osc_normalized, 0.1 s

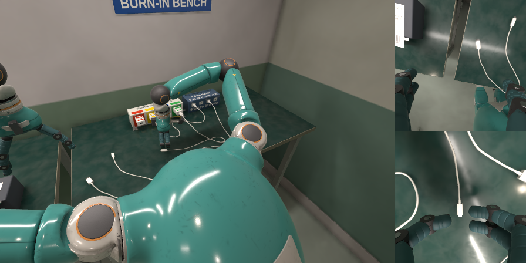R 409 -90 56, 3 -1 -100, -87 50 -4, 23, tips 0 -21 129, 12 19 130, -12 19 131. L 391 301 224, -1 0 -100, 0 -100 0, 126, tips 0 75 145, 12 -74 147, -12 -74 147. Base. Camera -158 182 600, 62 -49 -62, -61 -79 2

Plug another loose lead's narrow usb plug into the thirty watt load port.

[0.003, 0.008, -0.081, 0.001, 0.000, -0.015, 0.63, 0.000, 0.000, 0.000, 0.000, 0.000, 0.000, 0.000, 0.000, 0.000, 0.000, 0.000, 0.000, 0.000, 0.000, 0.000, -1.00, 0.000, 0.000, 0.000, 0.000, 0.000, 0.000, 0.000, 0.000, 0.000, 0.000, 0.000, 0.000]
